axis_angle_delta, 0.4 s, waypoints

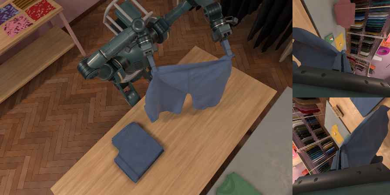R 385 -158 1365, 71 -35 -61, -49 38 -79, 4. L 594 118 1369, 76 -39 -52, 41 -33 85, 4. Base. Camera 817 -534 2135, -41 28 -87, 72 68 -12

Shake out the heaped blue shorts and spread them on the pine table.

right position: 0.0 -0.1 0.0; rotation: -0.82 -0.44 -0.38 0.1; gripper: 0.6
left position: 0.1 0.0 0.1; rotation: -0.46 -0.32 0.83 0.1; gripper: 0.0
base: 0.0 0.0 0.0
